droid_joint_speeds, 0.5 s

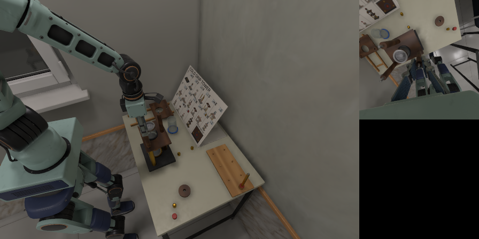R joints 36 14 49 131 -16 41 -156, 365 51 316, 0 0 -100, 0 -100 0, 18. Torso joints 441. Base. Camera 424 -428 874, 12 66 -74, 97 -23 -4

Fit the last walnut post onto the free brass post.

[-0.06, 0.07, -0.05, 0.02, -0.10, -0.07, 0.09, 1.00, 0.000, 0.000, 0.000, 0.000]
